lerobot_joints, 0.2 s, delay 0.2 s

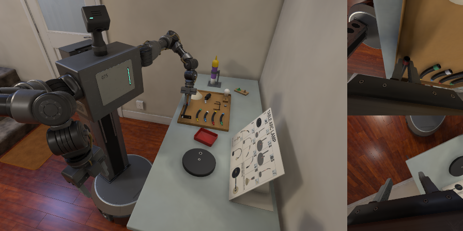R joints 143 52 -134 115 -72 28 137, 456 -387 315, 3 8 -100, -17 98 8, 70. L joints 89 106 -123 117 -44 11 -152, 244 492 37, 18 -45 -87, 93 37 1, 15. Torso joints 708. Base. Camera 858 -532 863, -46 64 -62, 81 59 0
{"right_j1.pos": 142.6, "right_j2.pos": 51.9, "right_j3.pos": -134.3, "right_j4.pos": 114.8, "right_j5.pos": -72.3, "right_j6.pos": 28.2, "right_j7.pos": 136.7, "right_grip.pos": 64, "left_j1.pos": 88.8, "left_j2.pos": 105.8, "left_j3.pos": -123.2, "left_j4.pos": 117.3, "left_j5.pos": -44.4, "left_j6.pos": 10.6, "left_j7.pos": -152.1, "left_grip.pos": 14, "t1.pos": 708.3, "forward.pos": 0.0, "left.pos": 0.0, "turn_left.pos": 0.0}

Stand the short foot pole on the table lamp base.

{"right_j1.pos": 130.6, "right_j2.pos": 45.6, "right_j3.pos": -121.3, "right_j4.pos": 116.1, "right_j5.pos": -60.5, "right_j6.pos": 26.7, "right_j7.pos": 135.5, "right_grip.pos": 31, "left_j1.pos": 91.1, "left_j2.pos": 98.6, "left_j3.pos": -104.9, "left_j4.pos": 129.2, "left_j5.pos": -60.0, "left_j6.pos": 1.5, "left_j7.pos": -144.8, "left_grip.pos": 0, "t1.pos": 709.5, "forward.pos": 0.0, "left.pos": 0.0, "turn_left.pos": 0.0}
